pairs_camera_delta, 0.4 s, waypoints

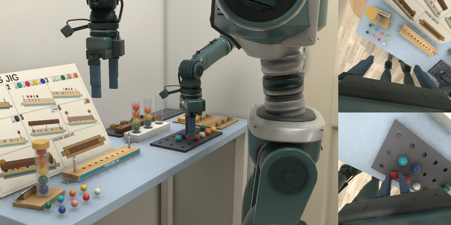R 67 70 1417, 0 97 22, -20 -22 95, 20. L -150 -58 1043, 0 97 23, 20 -22 95, 110. Base. Camera 431, 0 -97 -23

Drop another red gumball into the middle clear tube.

R: position x=-85 y=-127 z=+52 grip=-3 | base forward=+0 left=+0 turn_left=+0.0
